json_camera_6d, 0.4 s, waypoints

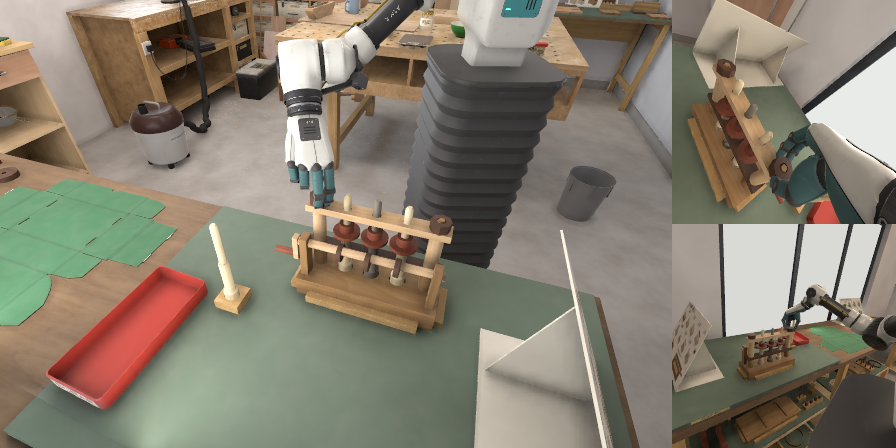R -29 -55 651, -1 76 65, 19 64 -74, 26, tips 17 28 124, 24 67 125, 6 69 125, -10 43 56, -22 42 51. Base. Camera 607, 1 -76 -65
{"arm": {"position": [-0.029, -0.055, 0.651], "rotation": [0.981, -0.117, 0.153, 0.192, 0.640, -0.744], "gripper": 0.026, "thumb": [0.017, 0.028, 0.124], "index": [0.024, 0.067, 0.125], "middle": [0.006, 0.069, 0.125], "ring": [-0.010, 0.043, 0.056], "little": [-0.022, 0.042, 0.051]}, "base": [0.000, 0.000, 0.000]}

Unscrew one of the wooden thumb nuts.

{"arm": {"position": [-0.032, -0.056, 0.650], "rotation": [0.568, -0.525, 0.634, 0.823, 0.378, -0.424], "gripper": 0.010, "thumb": [0.015, 0.044, 0.119], "index": [0.023, 0.060, 0.123], "middle": [0.006, 0.059, 0.122], "ring": [-0.011, 0.043, 0.055], "little": [-0.021, 0.041, 0.051]}, "base": [0.000, 0.000, 0.000]}
